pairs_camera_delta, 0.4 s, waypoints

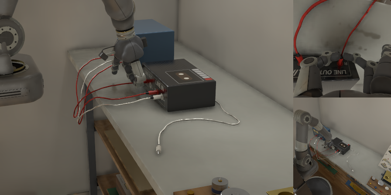R -39 -49 1666, 16 85 51, -40 -41 82, 6, tips 0 -17 157, 30 119 162, 0 13 159, -30 119 162. Base. Camera 571, -1 -94 -35

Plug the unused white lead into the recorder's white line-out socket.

position x=+0 y=-1 z=+0 grip=+12 thumb thumb_x=+0 thumb_y=-5 thumb_z=+1 index index_x=+0 index_y=+6 index_z=-5 middle middle_x=+0 middle_y=+6 middle_z=+1 ring ring_x=+0 ring_y=+5 ring_z=-5 | base forward=+0 left=+0 turn_left=+0.0
